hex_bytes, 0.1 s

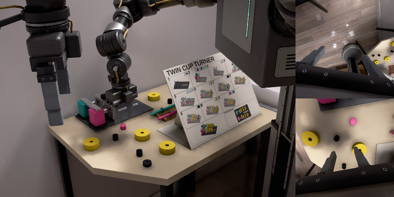R -112 572 1078, 0 100 0, 74 0 68, 51. L -155 229 498, 0 100 0, -12 0 99, 110. Camera 668, -2 42 91, 100 4 0

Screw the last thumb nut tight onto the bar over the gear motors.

6E676B83F7FD80666C894800800800800800800000
